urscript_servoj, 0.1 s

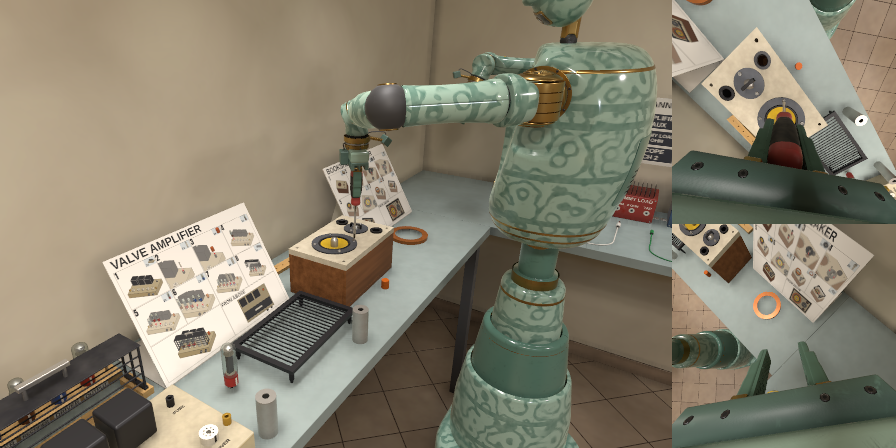R joints 53 86 -49 109 -100 85 -60, 404 -390 394, 24 38 -89, 83 -55 -1, 40. L joints 91 48 -102 101 114 -92 121, 454 249 298, 1 0 -100, -65 76 0, 29. Torso joints 498. Base. Camera -181 1318 735, 50 -77 -40, -84 -55 0
servoj([0.9215, 1.4999, -0.8533, 1.9089, -1.7540, 1.4792, -1.0548]) # right
rq_move(163) # right
servoj([1.5909, 0.8415, -1.7869, 1.7600, 1.9935, -1.6103, 2.1092]) # left
rq_move(189) # left
set_torso([0.498])
set_base([0.000, 0.000, 0.0000])

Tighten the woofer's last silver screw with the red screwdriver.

servoj([1.5919, 0.8410, -1.7864, 1.7584, 1.9959, -1.6121, 2.1099]) # left
rq_move(254) # left
set_base([0.000, 0.000, 0.0001])
